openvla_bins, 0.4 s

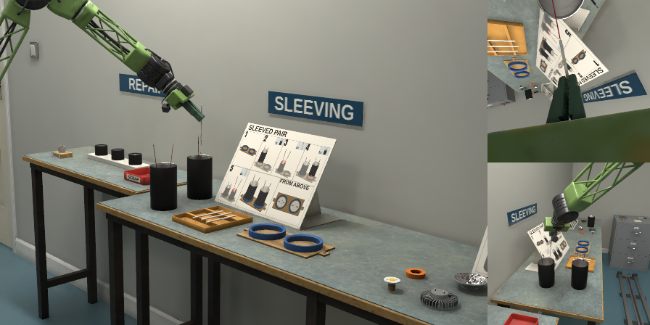R -137 -144 2357, 71 70 1, 28 -30 91, 4. Base. Camera 627, 1 -98 -21

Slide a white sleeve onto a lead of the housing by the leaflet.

128 133 130 128 128 128 0 128 128 128
